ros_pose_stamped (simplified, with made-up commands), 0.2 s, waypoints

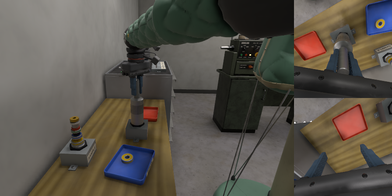R 730 104 229, 0 0 -100, 0 100 0, 84. L 665 342 199, 0 0 -100, 37 93 0, 22. Camera 402 959 414, 31 -89 -34, -94 -34 1
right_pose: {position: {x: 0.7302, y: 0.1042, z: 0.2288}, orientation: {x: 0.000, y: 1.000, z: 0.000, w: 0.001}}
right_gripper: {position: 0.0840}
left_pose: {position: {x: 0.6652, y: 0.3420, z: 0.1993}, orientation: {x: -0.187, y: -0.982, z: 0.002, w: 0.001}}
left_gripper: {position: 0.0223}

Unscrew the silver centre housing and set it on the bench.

right_pose: {position: {x: 0.7302, y: 0.1034, z: 0.2282}, orientation: {x: 0.100, y: 0.995, z: -0.001, w: 0.000}}
left_pose: {position: {x: 0.6646, y: 0.3421, z: 0.1995}, orientation: {x: -0.087, y: -0.996, z: 0.003, w: 0.001}}
left_gripper: {position: 0.0002}
